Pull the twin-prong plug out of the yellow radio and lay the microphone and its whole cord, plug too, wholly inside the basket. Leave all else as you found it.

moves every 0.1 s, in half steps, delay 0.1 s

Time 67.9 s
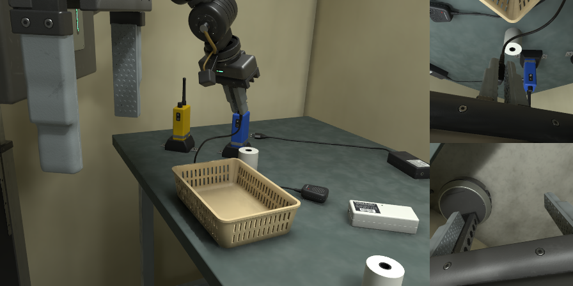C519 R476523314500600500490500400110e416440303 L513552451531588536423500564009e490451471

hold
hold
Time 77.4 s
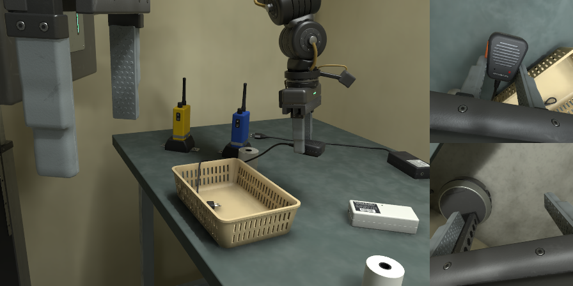C519 R476523314500600500490500401110e416440303 L543563436511599493445500416038e506476491

L438426441502532502500
L436428441500532500500
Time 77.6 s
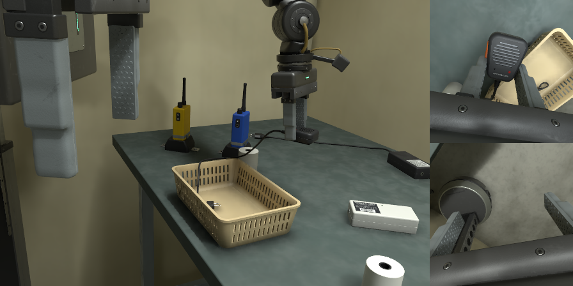C519 R476523314500600500490500401110e416440303 L537556430510599492437500423038e504470489

L435428439500534500500
L436426441500534500500
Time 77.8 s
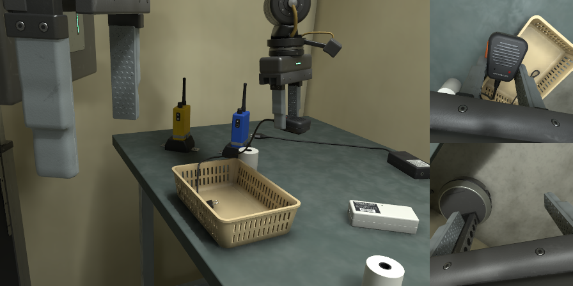C519 R476523313500600500490500401110e416440303 L530549424509599491428501431038e502465486

L435428439500534502500
L438432443500530500500
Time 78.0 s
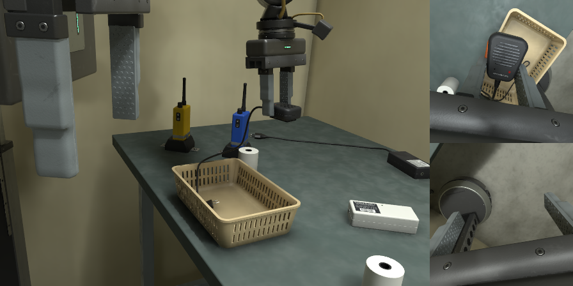C519 R476523314500600500490500401110e416440303 L523541418508599490420501440038e499460482

L440434445500530500500
L451444454500526500500
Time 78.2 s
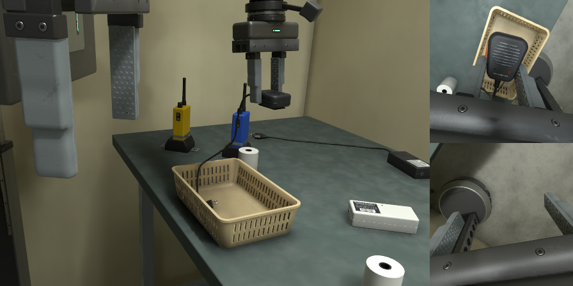C519 R476523313500600500490500401110e416440303 L517535412507599490414501448038e495455478

L464460467500518502500
L481478482500510502500
